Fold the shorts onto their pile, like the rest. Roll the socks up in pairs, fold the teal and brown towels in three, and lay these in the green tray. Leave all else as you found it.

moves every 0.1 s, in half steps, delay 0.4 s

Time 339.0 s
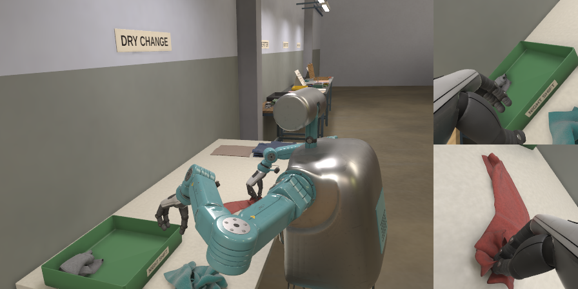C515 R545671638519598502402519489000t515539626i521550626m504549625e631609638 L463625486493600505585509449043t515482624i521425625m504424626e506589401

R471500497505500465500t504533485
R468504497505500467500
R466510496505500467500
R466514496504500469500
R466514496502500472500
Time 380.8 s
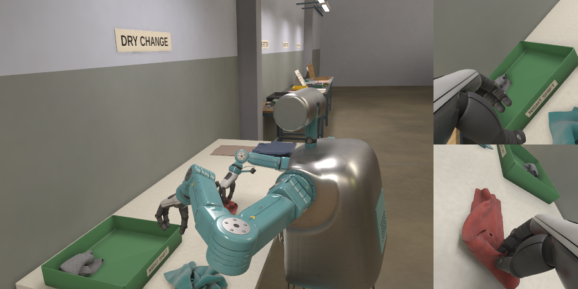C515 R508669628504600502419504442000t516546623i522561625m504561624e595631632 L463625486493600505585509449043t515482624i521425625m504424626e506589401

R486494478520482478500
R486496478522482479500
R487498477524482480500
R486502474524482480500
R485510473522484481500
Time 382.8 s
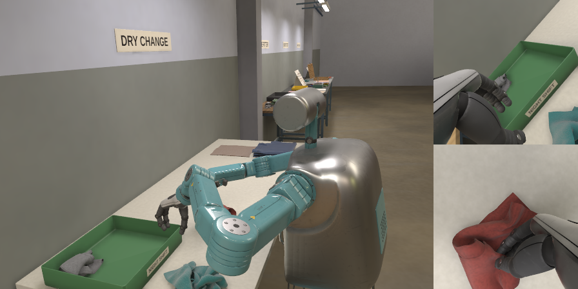C515 R496673607535558573477581447000t516546623i522561625m504560624e549620606 L463625486493600505585508449043t515482624i521425625m504424626e506589401

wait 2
R497496493502496501500
R496494488501494503500
R496492485501494503500
R496494488501496503500
R497496491
R498498496500498500500
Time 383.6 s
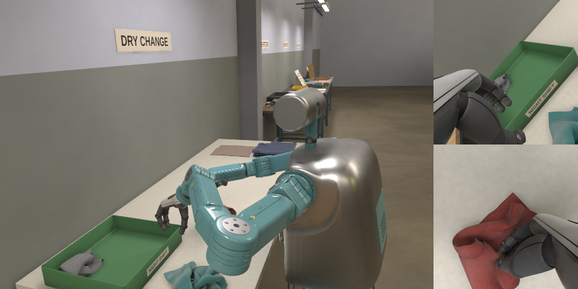C515 R496673607534558574477581446000t516546623i522561625m504560624e549620606 L463625486493600505585508449043t515482624i521425625m504424626e506589401

hold
hold
R502500501t503524488
R502498504t502514493i498489496m500497499
R502496504t500495499i498499499m500503501
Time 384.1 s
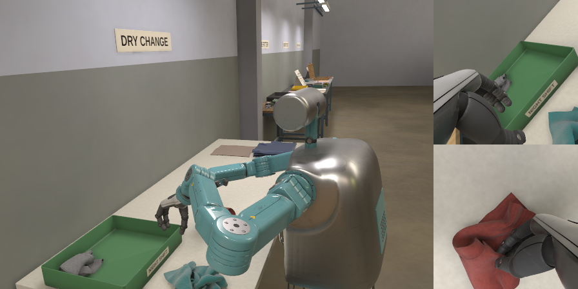C515 R495671604531559575477581446000t516546623i522561625m504560624e549620605 L463625486493600505585509449043t515482624i521425625m504424626e506589401

R501494503t500482501i499506500m500507501
R501494503t500480501i500508500m500508501
R501496503t500483501
R502496504t500493500
R502496504t500499500
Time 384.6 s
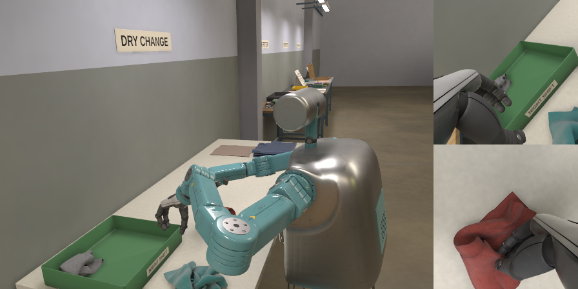C515 R495671604531559575477581446001t515544623i521561625m504560624e549620606 L463625486493600505585509449043t515482624i521425625m504424626e506589401

R502496504
R501496503i500499500
hold
hold
R500500500
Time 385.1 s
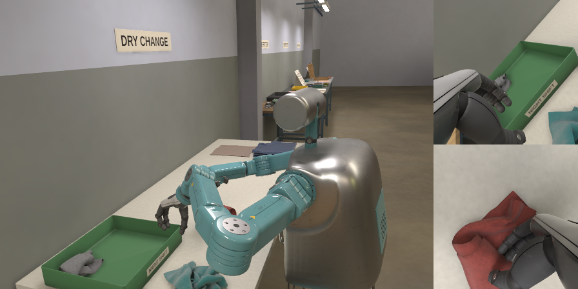C515 R496669605530559575478581446029t515525624i521568625m504568625e550620607 L463625486493600505585509449043t515482624i521425625m504424626e506589401

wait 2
R495498487
R489496473e487490484
R487490469496500502500e486482488
R489482473491500503500e493476500
R493466478484500506500e500470514
R494454484479500510500e508466527
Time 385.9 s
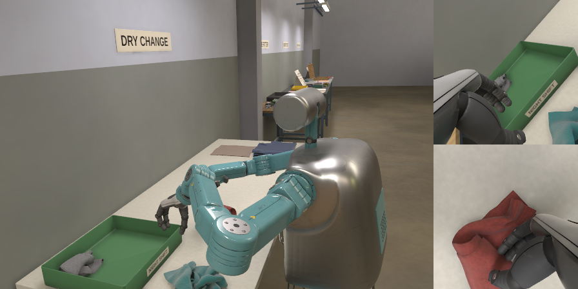C515 R496669605531559575478581446028t515525624i521567625m504568625e549619606 L463625486493600505585509449043t515482624i521425625m504424626e506589401

R496460492474502514500e517480536
R498476499471504514500
R502488504468506515500
R504490508469508517500
R508492510469508517500
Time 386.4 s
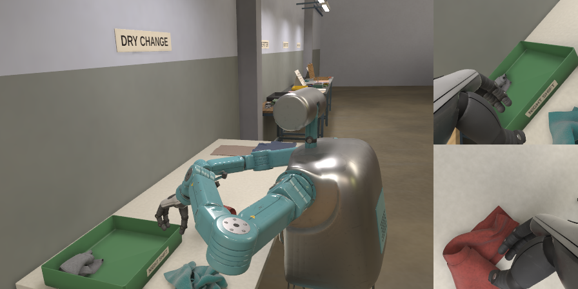C515 R493662598528568568474574438028t515525624i521567625m504568625e548612608 L463625486493600505585509449043t515482624i521425625m504424626e506589401

R508492513469508517500
R509494516467508516500
R510496517467508516500
R512496521469508517500
R515496525469508517500
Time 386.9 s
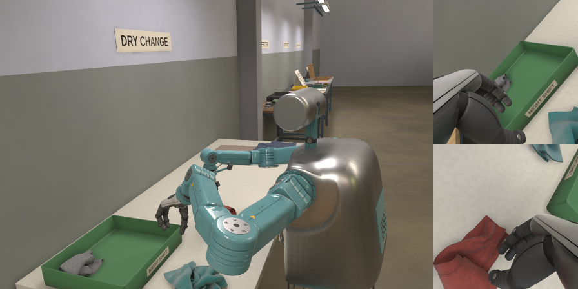C515 R493659598519587545461549422028t515525624i521567625m504568625e557615618 L463625486493600505585509449043t515482624i521425625m504424626e506589401

R518498527470508516500
R520500531473508515500
R521498534473506515500
R520500535473506515500
R518500537477506513500
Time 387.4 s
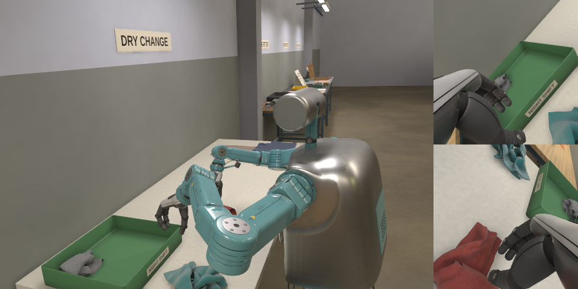C515 R496658602506598517449517416028t515525624i521567625m504568625e570621626 L463625486493600505585509449043t515482624i521425625m504424626e506589401

R520502538479506512500
R520500535480506511500
R518502530482504509500
R511500520
hold
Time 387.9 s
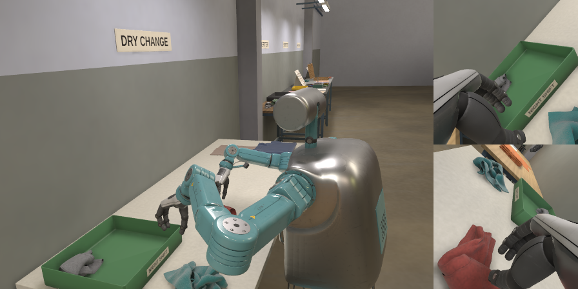C515 R500657609493599492444489418028t515525624i521567625m504568625e584627631 L463625486493600505585509449043t515482624i521425625m504424626e506589401

R500500500500500500500
hold
R500502500t500497500i500504500m500503500
R502510501500502500500t500496500i500505500m500504500
R503522502497506501500
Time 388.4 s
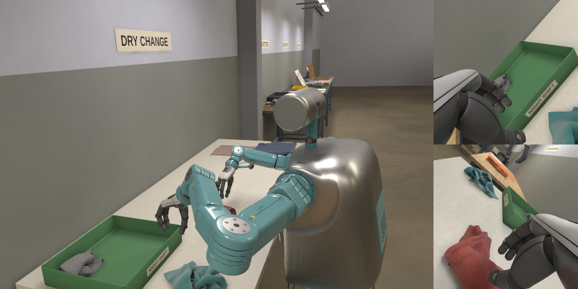C515 R504657615485597481443476422028t515525624i521567625m504568625e590629632 L463625486493600505585509449043t515482624i521425625m504424626e506589401

R505530506496508502500
R505536506498506503500
R505538503499506502500
R502540501497506501500
R502540501
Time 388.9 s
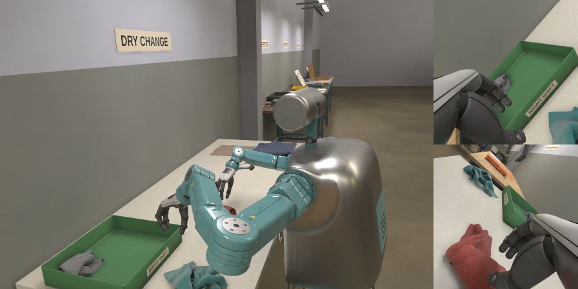C515 R504660615485597480441475423035t515522624i521572625m504572625e591630631 L463625486493600505585509449043t515482624i521425625m504424626e506589401

R500538500499502502500
R500532500
R500528500
R500516500i500500501
hold
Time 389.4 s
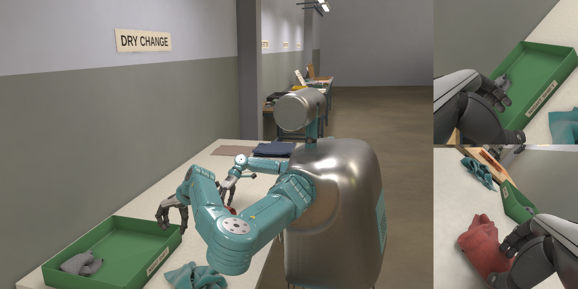C515 R505670616483596479438472427036t515521624i521572625m504572625e594635629 L463625486493600505585509449043t515482624i521425625m504424626e506589401

R500504500
R500504500501500498500i499499500
hold
hold
Ri500499500
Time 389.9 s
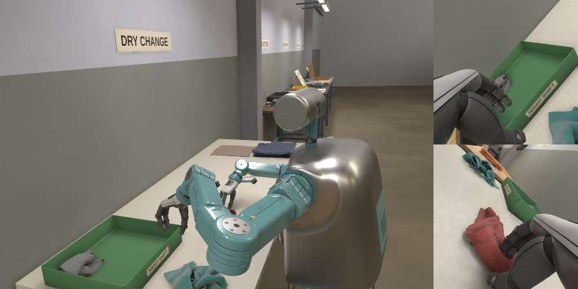C515 R505675616481596478437472427036t515521624i521573626m504572625e594637628 L463625486493600505585509449043t515482624i521425625m504424626e506589401

Rt500503500i500496500m500498500
R500506500t500505500i500494500m500496500
R497506501501500498500i500494500m500496500
R497508501t500504500i500493499m500496500
Rt500504500i500493499m500495500
Rt500504500i500498499
R500508500t500504500m500495500
Rt500505500i500499500m500495500
Rt500505500i500500501m500495500
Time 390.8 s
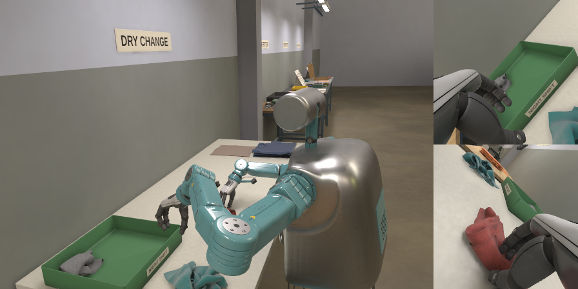C515 R504675616482596478437472427028t515526624i521569626m504569625e594637628 L463625486493600505585509449043t515482624i521425625m504424626e506589401

R500510500t500505500i500501500m500499500
Rt500506500
Rt500506499
R500510500t500507499
Rt500507499
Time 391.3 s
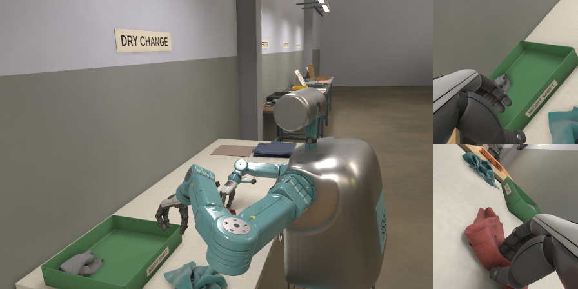C515 R504675616482596478437472427021t515530625i521568626m504565626e593637628 L463625486493600505585509449043t515482624i521425625m504424626e506589401

R499510497
Rt500506499
Rt501506498i500497500m500497499
Rt502516494i499490498m500493498
Rt503526488i499484495m500490496
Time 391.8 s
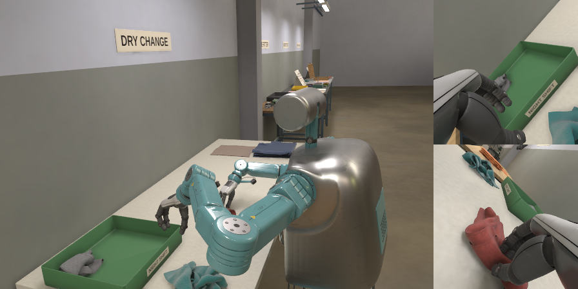C515 R504675616482596479437472427017t515535625i521569625m504567626e593637628 L463625486493600505585509449043t515482624i521425625m504424626e506589401

Rt504527487i499483494m500489496
Rt504523489
hold
hold
hold
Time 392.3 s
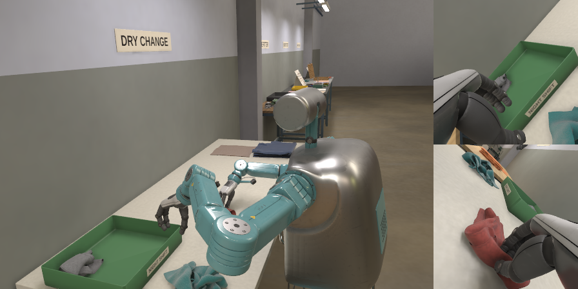C515 R504675615481596478437472427009t514542623i521566625m504565625e593637628 L463625486493600505585509449043t515482624i521425625m504424626e506589401

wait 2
R501502498507498493500
R498492496513496487500
R496484492517496485500
R495478489519494484500
R495476487520492485500t504523489
R493476485520492485500
R492478483521492483500i500486496
R490480479524492483500
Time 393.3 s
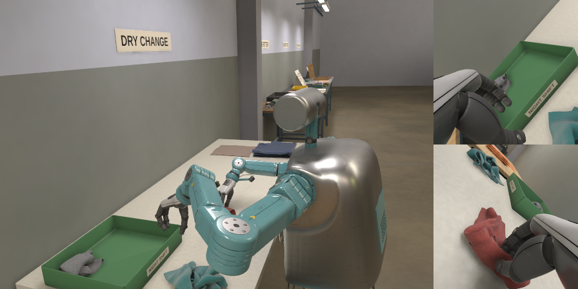C515 R503673615488598486438481424008t514542623i521565624m504565625e591634629 L463625486493600505585508449043t515482624i521425625m504424626e506589401

R490482476525492481500
R490484476525492481500
R490488476527490482500i499486495
R489492473529490483500
R489494470529490483500
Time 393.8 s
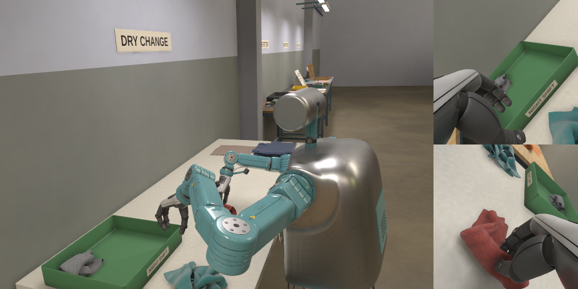C515 R502667611503600505442506419007t515542623i521564624m504564625e582628629 L463625486493600505585509449043t515482624i521425625m504424626e506589401

R487494469529492483500
R488498468529492483500
R487504467527490485500
R488514465527490485500
R486520464529490486500
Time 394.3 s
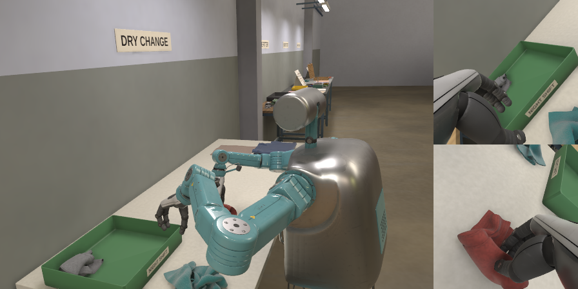C515 R500664605518594530453535419007t515542623i521564624m504564625e568622624 L463625486493600505585508449043t515482624i521425625m504424626e506589401

R486520464528492488500
R488520465525492488500
R489518466524492490500
R489516466523492491500
R490514469517494492500
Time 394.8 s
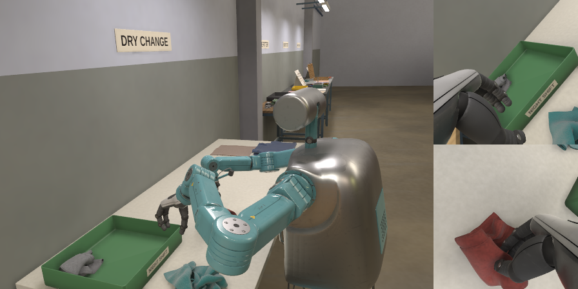C515 R497666597527579555466561429006t515542623i521564624m504563625e555619614 L463625486493600505585508449043t515482624i521425625m504424626e506589401

R490512472515496493500
R491510474513496495500e480490462
R493508478511496498500e483488469
R496504488506498499500e490492483
R498502496
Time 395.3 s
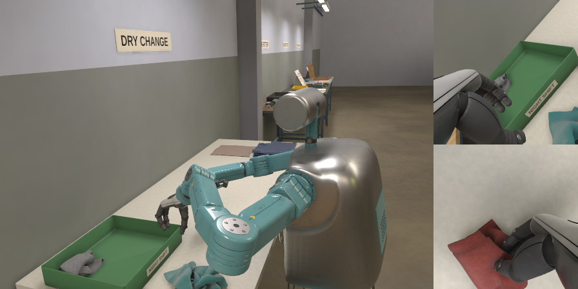C515 R494670589530563572477578441006t515542623i521564624m504563625e545618600 L463625486493600505585508449043t515482624i521425625m504424626e506589401

hold
hold
hold
hold
hold
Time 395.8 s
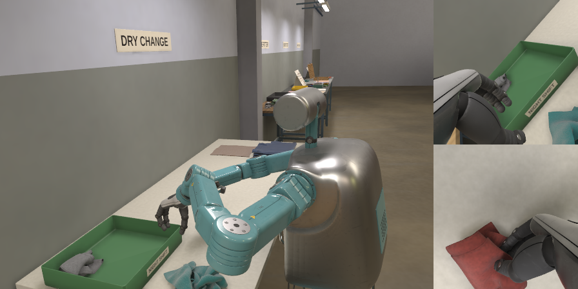C515 R492671585530556577481583447006t515542623i521564624m504563625e542616594 L463625486493600505585508449043t515482624i521425625m504424626e506589401

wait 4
R499496497
R497492493e495488497
R497492491e492484494
R497492491e495486494
Re495492497
hold
hold
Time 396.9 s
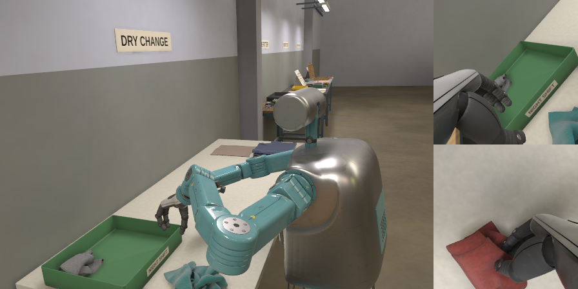C515 R492670585530557577480583447006t515542623i521564624m504563625e541615594 L463625486493600505585509449043t515482624i521425625m504424626e506589401

R500500500
hold
hold
hold
R502498501
R501496503t502518492i500489497m500494498
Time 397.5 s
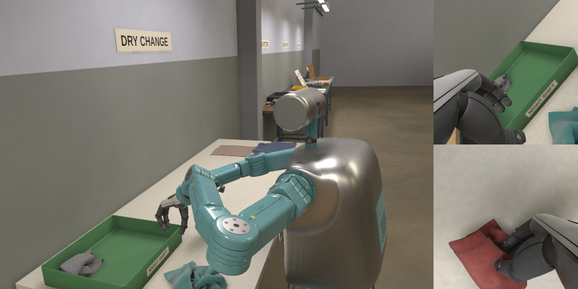C515 R492669583530557577480583447006t515542623i521564624m504563625e541613593 L463625486493600505585509449043t515482624i521425625m504424626e506589401

R501496503t501501498i500497499m500500499
R501496503t500485501i500505501m500506500e498490503
R501496503t500482501i500507501m500507501e498486503
R501494503t500482501i500507501m500507501e498486503
Rt500491501m500503501
R501496503t500498500i500501500
R501496503
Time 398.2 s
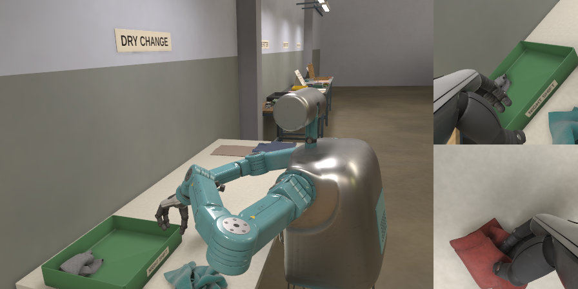C515 R492669584530556577480583447017t515534624i521566625m504566625e541612594 L463625486493600505585508449043t515482624i521425625m504424626e506589401

R501496503i500499500
hold
R502498501
hold
hold
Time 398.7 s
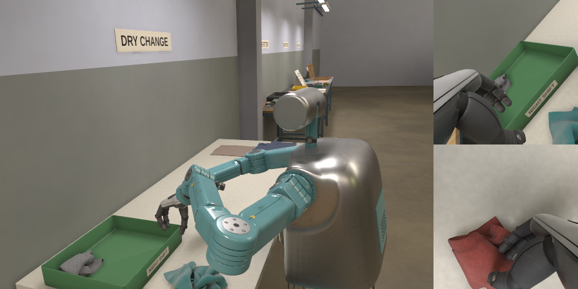C515 R492668585530556577480583447033t515523624i521571625m504571626e541610595 L463625486493600505585508449043t515482624i521425625m504424626e506589401

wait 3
R493500485
R488496472
R488490468493500503500
R491484474487500505500
R494474484480500508500e503478524
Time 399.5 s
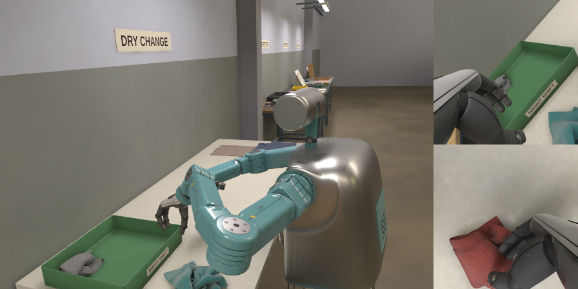C515 R492667585530556577480583447032t516523624i521570625m504571626e541610595 L463625486493600505585509449043t515482624i521425625m504424626e506589401

R496462488477500509500e508472534
R497456493477500509500e510474538
R499460497478500507500e511480534
R500476500488500504500e508490520
hold
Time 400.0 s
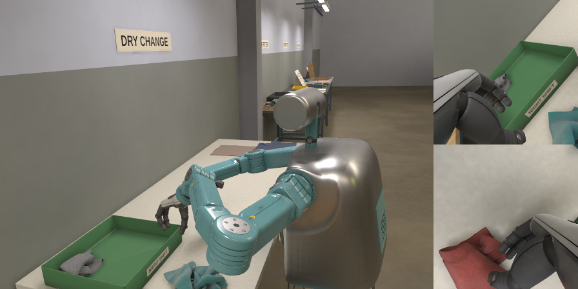C515 R489664578528564572478577440032t516523624i521570625m504571626e540608594 L463625486493600505585508449043t515482624i521425625m504424626e506589401

R500500500
hold
hold
hold
R501490503493504503500 L503500514500508500500t500502500i500498500m500498499
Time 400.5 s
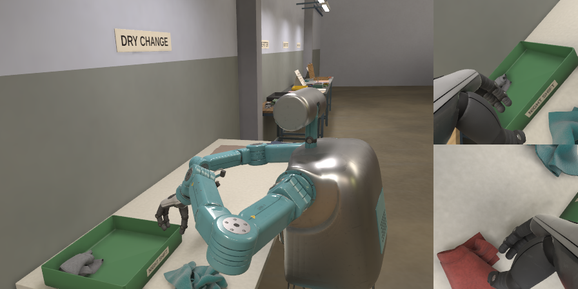C515 R489657577524575562474567430032t516523624i521570625m504571626e542604600 L463625486493600505585509449043t515482624i521425625m504424626e506589401

R504482508485506507500 L505502528500518500500
R505476513482508509500 L507502539502522501500m500499500
R508474517482508509500 L509502543502524501500
R510470521479508510500 L512504547501528503500
R513470523476508510500 L513506552501530503500
R517470529475510512500 L515508556502532501500
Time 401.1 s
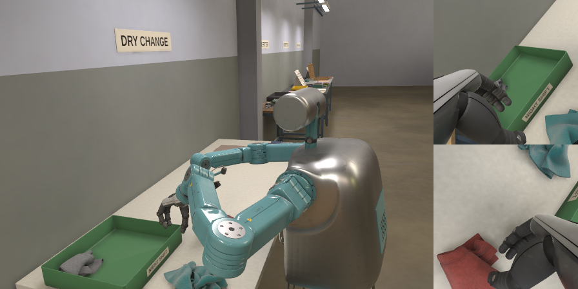C515 R490654578523579557470561427032t516523624i521570625m504571626e543604603 L464625490493600505581509442045t515483624i521423625m504423625e504591402

R519470532475512512500 L517508560500532500500
R520472535472512512500 L519510564502534501500
R524472539472512512500 L520512570502536501500
R530472545479520512500 L524514575503538502500
R534474550485528511500 L526516579504538501500
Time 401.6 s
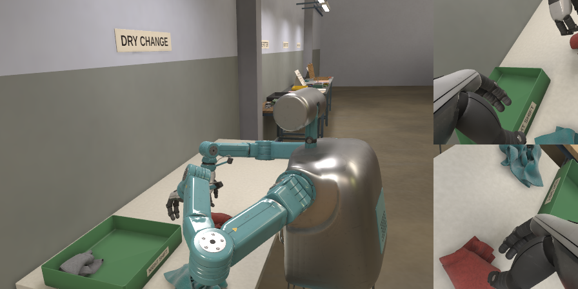C515 R493647583518591537458541419032t516523624i521570625m504571626e552605616 L467627504494599508562510423046t515484624i521423625m504423625e494601410

R542476555488530511500 L527520581504538501500
R552476562489530509500e588498548 L527524584504538501500
R557476568490532510500e598494545 L529526585503538502500
R559478570488532511500e605498538 L529526585503538502500
R558482567488532511500e603498530 L529528585504534501500
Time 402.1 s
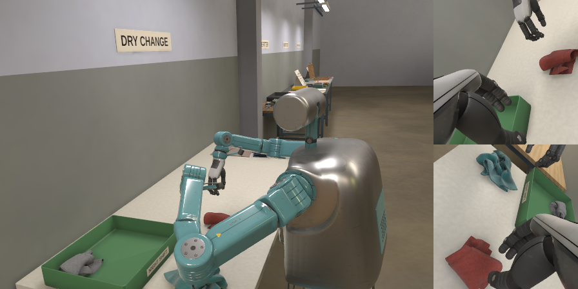C515 R500640594511598516440519422032t516523624i521570625m504571626e568608629 L473631523496599512533512406046t515484624i521423625m504423625e484613426

R557484566489532509500 L530530584503532499500
R551486559492530509500 L529532581502528501500
R546490553493530507500 L531532579502524501500
R540492547497532505500 L529536578500520500500
R538492543498530503500 L528538575500520500500
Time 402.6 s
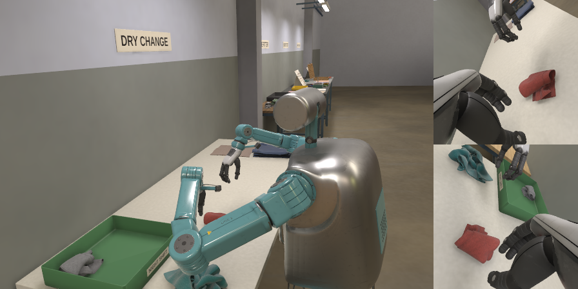C515 R515634611503600504418505442032t516523624i521570625m504571626e594607640 L481638546500599515500515401046t515484624i521423625m504423625e479623447

R536492539499528502500 L526540571500520500500
R531494536501528503500 L524538567502518501500
R529496532501526503500 L522536564502518501500
R526496530498524503500 L521536558502516501500
R522498525498522503500 L520532552500514500500
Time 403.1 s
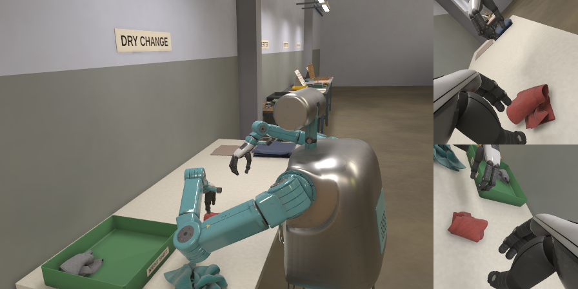C515 R526631624498600499405498467032t516523624i521570625m504571626e616604642 L489647567504599514478515404046t515484624i521423625m504423625e479628468

R518498520499518502500 L517528546500512500500
R511498512500510500500 L510516528
R504500505
hold
hold
